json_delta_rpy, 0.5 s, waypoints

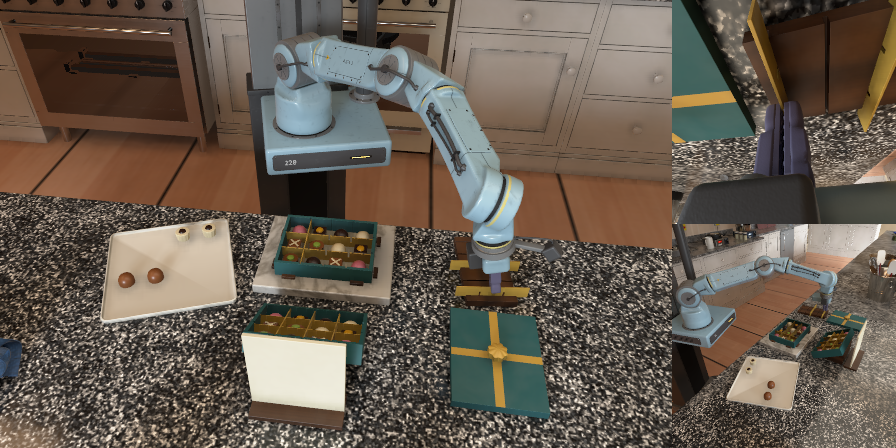R 737 271 43, 4 20 -98, -99 17 0, 1. Base. Camera 1369 -103 761, -75 11 -65, 14 99 0

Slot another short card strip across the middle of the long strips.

{"arm": {"position": {"x": -7.4, "y": -13.1, "z": 40.0}, "rotation": {"roll": 0.0, "pitch": 0.0, "yaw": 5.9}, "grip": 0.00}, "base": {"forward": 0.0, "left": -0.2, "turn_left": 0.0}}
